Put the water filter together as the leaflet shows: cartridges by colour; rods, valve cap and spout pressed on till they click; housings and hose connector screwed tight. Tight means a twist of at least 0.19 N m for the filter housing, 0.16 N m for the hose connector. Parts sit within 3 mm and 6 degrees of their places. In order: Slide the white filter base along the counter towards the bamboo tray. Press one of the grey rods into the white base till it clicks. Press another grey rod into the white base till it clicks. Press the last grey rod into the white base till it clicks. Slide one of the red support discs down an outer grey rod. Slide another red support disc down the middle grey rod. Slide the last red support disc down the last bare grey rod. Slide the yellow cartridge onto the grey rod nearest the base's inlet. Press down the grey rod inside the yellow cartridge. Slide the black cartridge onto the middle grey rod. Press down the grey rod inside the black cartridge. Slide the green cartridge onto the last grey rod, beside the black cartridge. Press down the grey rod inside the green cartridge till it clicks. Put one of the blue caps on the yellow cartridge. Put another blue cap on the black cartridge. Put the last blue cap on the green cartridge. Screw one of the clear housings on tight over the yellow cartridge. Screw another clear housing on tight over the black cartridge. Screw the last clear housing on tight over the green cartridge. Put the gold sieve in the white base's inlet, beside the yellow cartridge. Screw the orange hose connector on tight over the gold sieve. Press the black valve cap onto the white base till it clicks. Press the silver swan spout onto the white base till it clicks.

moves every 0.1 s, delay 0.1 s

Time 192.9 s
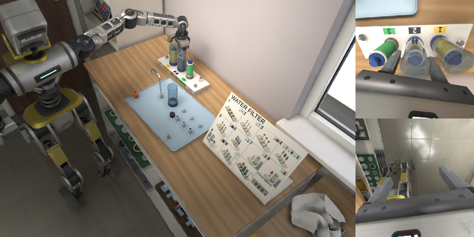C548 R348706397500600500433500426110e276653391 L507744599500600500463500593062e437676588

L501500500500447500500
L501500500500445500500e501502500
L500500500500445500500
L500500500500445500500
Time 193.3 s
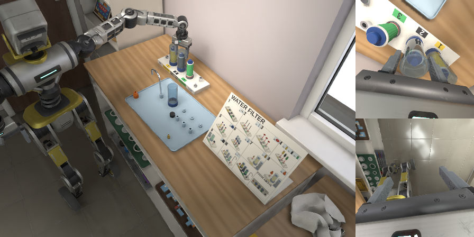C548 R348706397500600500433500426110e276653391 L507744599500600500411500546062e437676588

L500500500500445500500
L500500500500446500500
L500500500500446500500
L500500500500445500500
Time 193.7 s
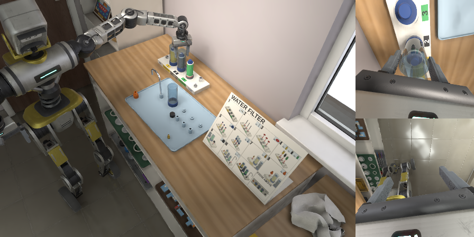C548 R348706397500600500433500426110e276653391 L507744599500600500406500466062e437676588

L500500500500445500500
L500500500500445500500e499502501
L500499500500446499500
L500500500500446500500
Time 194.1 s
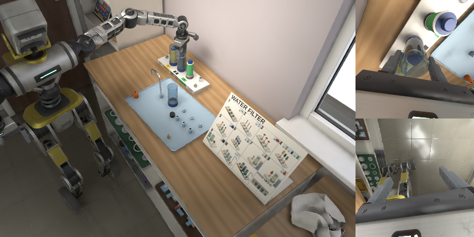C548 R348706397500600500433500426110e276653391 L507744599500600500461500408062e437676588

L500500501500445500500
L500500499500445500500
L500500500500446500500
L500500500500446500500
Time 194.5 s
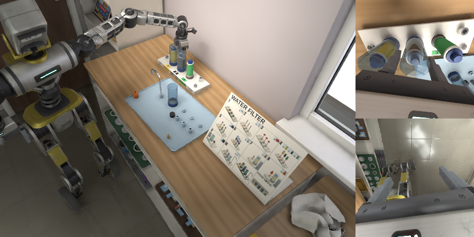C548 R348706397500600500433500426110e276653391 L507744599500600500540500409062e437675588

L500500500500445500500
L500500500500445500500
L500500500500445500500
L500500500500445500500e500503501
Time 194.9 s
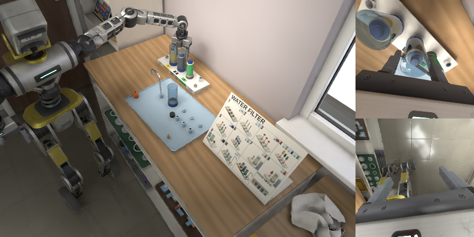C548 R348706397500600500433500426110e276653391 L507744599500600500594500467062e437674588

L500500500500446500500
L500500500500446500500
L500500500500445500500
L500500500500449500488
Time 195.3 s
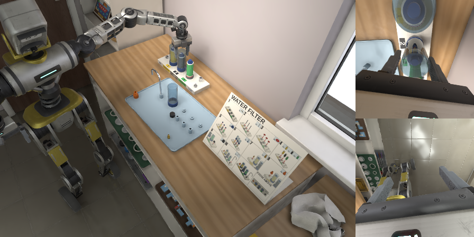C548 R348706397500600500433500426110e276653391 L507744599500600500589500546062e437675588

L500500500499470500500
hold
L499500499500500500500
L499500499500501500495
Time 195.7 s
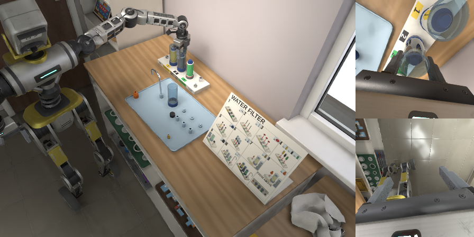C548 R348706397500600500433500426110e276653391 L507744599500600500558500582055e437675587

hold
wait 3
L499500499500523500500
L499501499500546500500
L499501500500555500500
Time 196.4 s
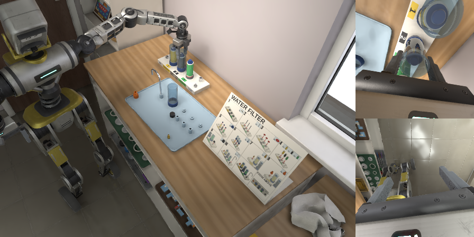C548 R348706397500600500433500426110e276653391 L507744599500600500574500567055e437675587

L499501500500555500500
L499501500500555500500
L499501499500556500500
L499501499500556500500
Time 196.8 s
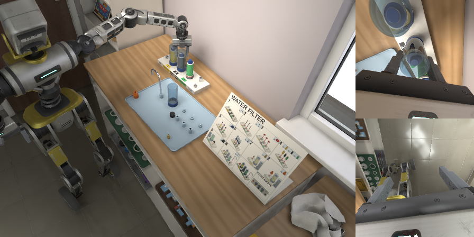C548 R348706397500600500433500426110e276653391 L507744599500600500600500492055e437675587

L499501500500555500500
L499501500500555500500
L499501500500556500500
L499501499500556500500
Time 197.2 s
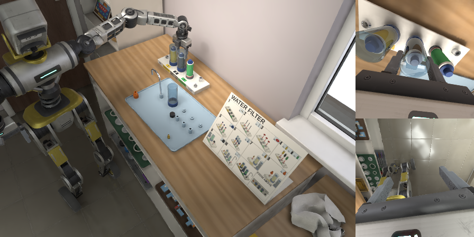C548 R348706397500600500433500426110e276653391 L507744599500600500563500422055e437675587

L499501499500555500500e498504502
L499501499500555500500
L499501499500556500500
L499501499500556500500
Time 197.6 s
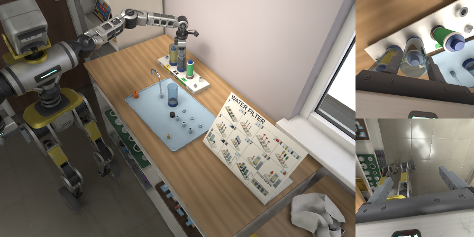C548 R348706397500600500433500426110e276653391 L507744599500600500487500401055e437676588

L499501499500555500500
L499501499500555500500
L499501499500556500500
L499501499500556500500
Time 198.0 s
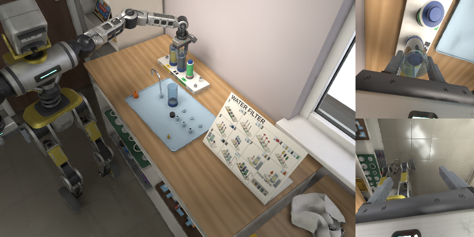C548 R348706397500600500433500426110e276653391 L507744599500600500419500441055e437676588

L499501499500556500500
L499501499500555500500
L499501499500555500500
L499501499500556500500
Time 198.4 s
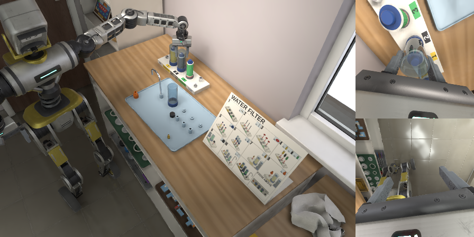C548 R348706397500600500433500426110e276653391 L507744599500600500402500518055e437676588

L499501499500556500500
L499501499500555500500
L499501499500552500510
L499500499500535500508
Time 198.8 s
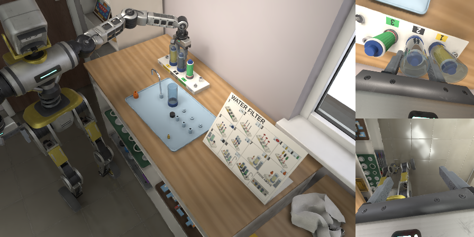C548 R348706397500600500433500426110e276653391 L507744599500600500445500583055e437676588

L500500500500512500500
L500500501500481500500
L500500500500458500500
L500500500500448500500
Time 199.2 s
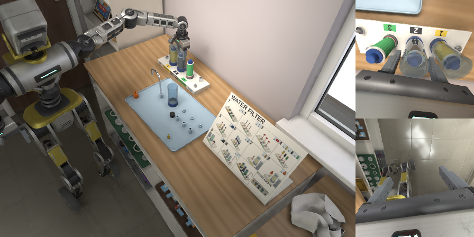C548 R348706397500600500433500426110e276653391 L507744599500600500444500583063e437676588

L500500500500445500500e499503501
L500500500500445500500
L501500500500445500500
L500500500500445500500
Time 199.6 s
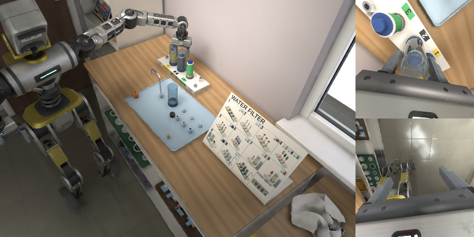C548 R348706397500600500433500426110e276653391 L507744599500600500401500517063e437677588

L500500499500446500500
L500500500500446499500
L500500500500445500500
L500500500500445500500
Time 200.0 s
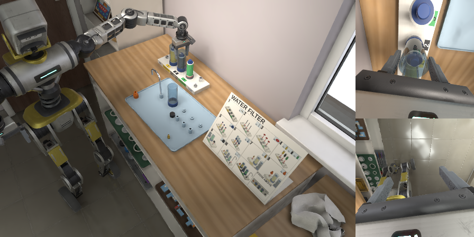C548 R348706397500600500433500426110e276653391 L507744599500600500420500440063e437676588

L500500500500445500500
L500500500500445500500
L500500500500446500500
L500500500500446500500
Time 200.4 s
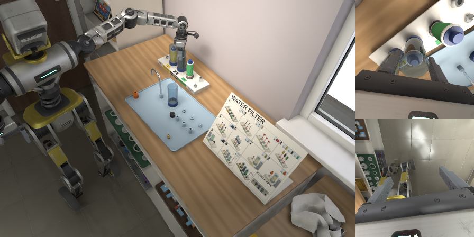C548 R348706397500600500433500426110e276653391 L507744599500600500490500400063e437675587

L500500500500445500500
L500500500500445500500e499502501
L500500500500446500500
L500500500500446500500
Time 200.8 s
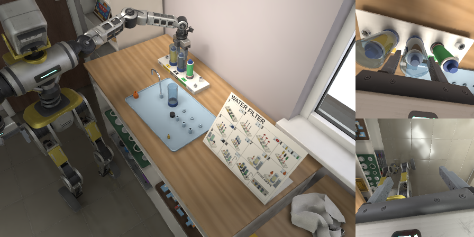C548 R348706397500600500433500426110e276653391 L507744599500600500566500425063e437675588

L500500500500445500500
L500500500500445500500
L500500500500445500500
L500500500500446500500
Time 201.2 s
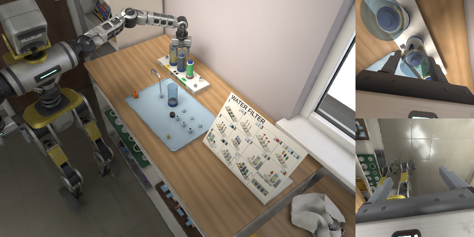C548 R348706397500600500433500426110e276653391 L507744599500600500600500497063e437675587

L500500500500446500500
L500500500500445500500
L500500500500449500487
L500500500500470500500
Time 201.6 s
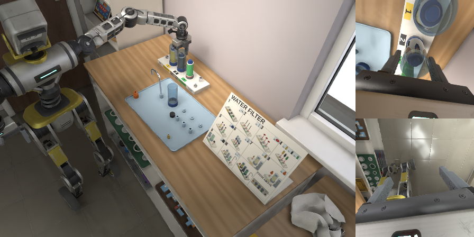C548 R348706397500600500433500426110e276653391 L507744599500600500571500571063e437674587

hold
L499500499500500500500
hold
L499500499500501500494
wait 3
L499500499500523500500
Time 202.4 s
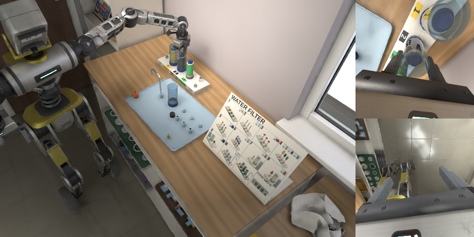C548 R348706397500600500433500426110e276653391 L507744599500600500558500582055e437674587

L499500499500546500500e499503502
L499500499500555500500
L499500499500555500500
L499500500500555500500
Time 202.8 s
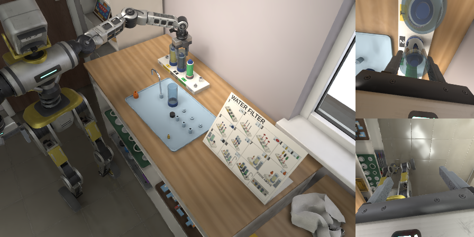C548 R348706397500600500433500426110e276653391 L507744599500600500591500542055e437675587

L499500500500556500500
L499500499500556500500
L499500499500555500500
L499500499500555500500
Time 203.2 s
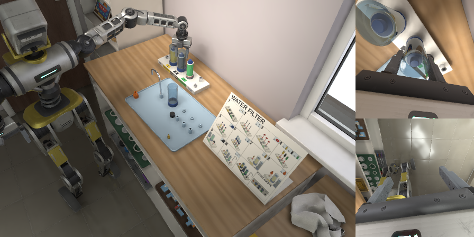C548 R348706397500600500433500426110e276653391 L507745599500600500593500463055e437675587

L499500500500556500500
L499500500500556500500
L499500499501555500500
L499500499501555500500
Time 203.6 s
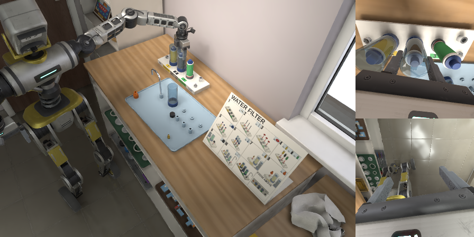C548 R348706397500600500433500426110e276653391 L507745599500600500537500407055e437675587

L499500499500556500500
L499500500500556500500
L499500500500555500500e499505502
L499500499500555500500
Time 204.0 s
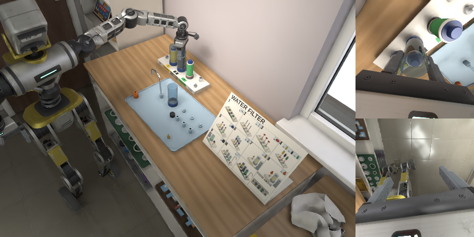C548 R348706397500600500433500426110e276653391 L507745599500600500458500409055e437675587

L499500499500556500500
L499500499500556500500
L499500499500556500500
L499500499500555500500
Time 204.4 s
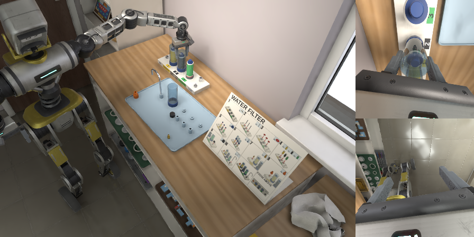C548 R348706397500600500433500426110e276653391 L507745599500600500405500468055e437677588

L499500499500555500500
L499500499500556500500
L499500499500556500500
L499500499500555500500
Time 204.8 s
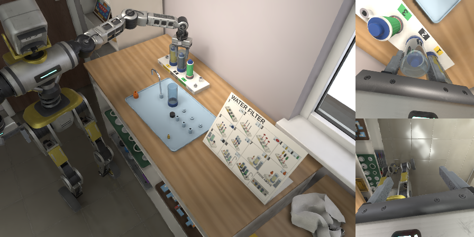C548 R348706397500600500433500426110e276653391 L507745599500600500412500547055e437677588

L499500499500552500510
L499500499500535500508
L499500500500512500500
L500500501500481500500
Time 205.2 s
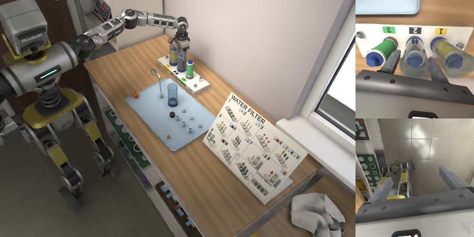C548 R348706397500600500433500426110e276653391 L507745599500600500462500592063e437677588

L500500500500457500500
L500500499500448500500
L500500500500446500500
L501500501500445499500
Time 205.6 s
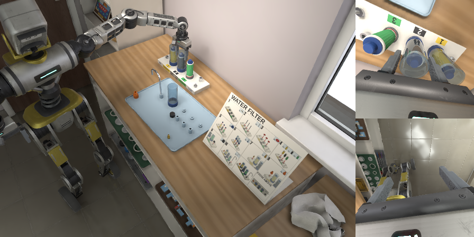C548 R348706397500600500433500426110e276653391 L507745599500600500422500563063e437676588

L501500500500445499500
L500500500500445500500
L500500500500446500500e500503501
L500500500500446500500
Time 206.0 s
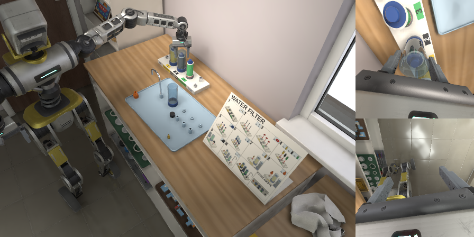C548 R348706397500600500433500426110e276653391 L507745599500600500401500486063e437676587

L500500499500445500500
L499500500500445500500
L500500500500445500500
L500499500500445500500
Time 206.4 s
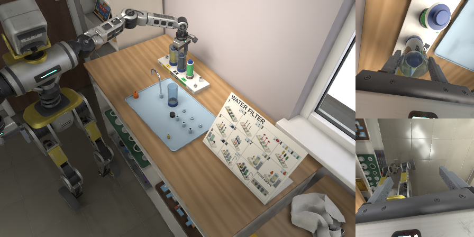C548 R348706397500600500433500426110e276653391 L507745599500600500443500418063e437676588

L500500500500446500500
L500500500500446500500
L500500500500445500500
L500500500500445500500
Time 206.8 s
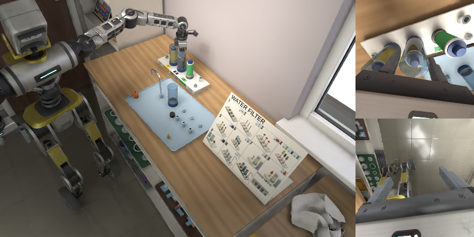C548 R348706397500600500433500426110e276653391 L507745599500600500521500402063e437676587

L500500500500446500500
L500500500500446500500
L500500500500445500500e499502501
L500500500500445500500
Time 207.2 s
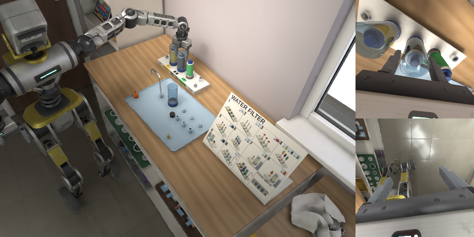C548 R348706397500600500433500426110e276653391 L507745599500600500585500448063e437675587

L500500500500446500500
L500500501500446500500
L500500500500445500500
L500500500500445500500
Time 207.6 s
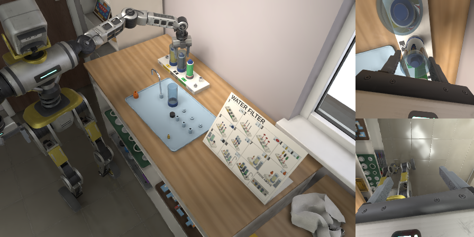C548 R348706397500600500433500426110e276653391 L507745599500600500596500527063e437675587

L500500499500449500487
L500500500500469500500
L499500500500491500500
L499500499
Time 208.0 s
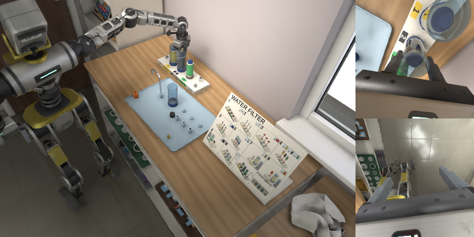C548 R348706397500600500433500426110e276653391 L507745599500600500558500582055e437675587

L499500499500502500494
hold
hold
hold
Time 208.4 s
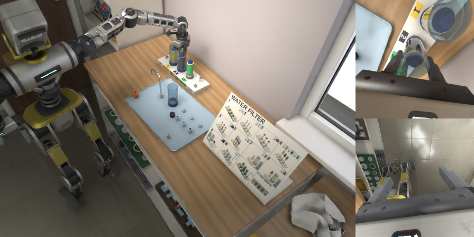C548 R348706397500600500433500426110e276653391 L507745599500600500558500581056e437675587

hold
L499500499500523500500
L499500499500546500500
L499500499500555500500
L499500499500556500500
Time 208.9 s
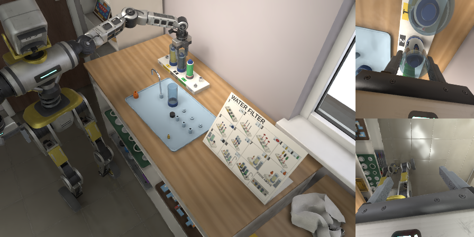C548 R348706397500600500433500426110e276653391 L507745599500600500586500550056e437675587

L499500499500556500500
L499500499500556500500
L499500499500556500500
L499500499500556500500e498504502
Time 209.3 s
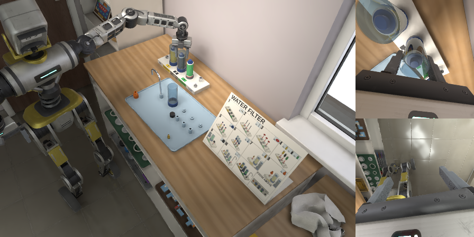C548 R348706397500600500433500426110e276653391 L507745599500600500596500471056e437675587

L499500499500556500500
L499500499500556500500
L499500499500557500500
L499500499500557500500
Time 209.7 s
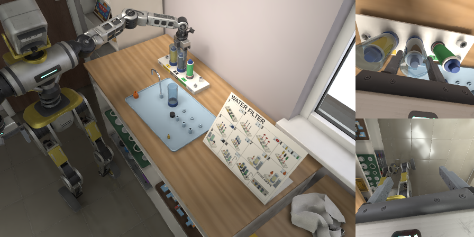C548 R348706397500600500433500426110e276653391 L507745599500600500544500410056e437676587

L499500499500556500500
L499500499500556500500
L499500499500556500500
L499500499500556500500
